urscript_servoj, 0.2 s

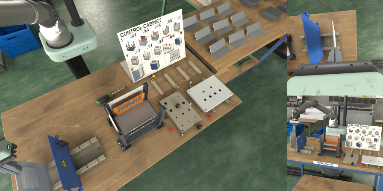R joints 40 54 33 56 -23 59 -14, 715 -290 215, 30 -1 -96, 1 -100 2, 1. Torso joints 594. Base. Camera 933 60 750, -40 26 -88, 52 86 2
servoj([0.6961, 0.9413, 0.5675, 0.9840, -0.4072, 1.0312, -0.2500])
rq_move(252)
set_torso([0.594])
set_base([0.000, 0.000, 0.0000])

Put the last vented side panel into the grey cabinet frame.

servoj([0.6814, 0.8991, 0.5707, 0.9530, -0.3903, 1.0952, -0.2459])
rq_move(255)
